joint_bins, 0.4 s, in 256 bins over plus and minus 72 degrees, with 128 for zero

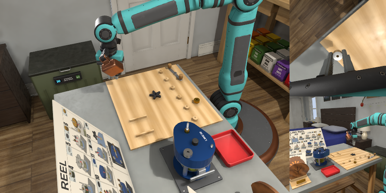R joints 12 0 105 0 75 -76, 636 -119 914, 0 0 -100, -90 43 0, 23. Camera 750 708 1510, -22 -71 -66, -94 33 -4

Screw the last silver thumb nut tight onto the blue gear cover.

125 126 123 128 135 111 32
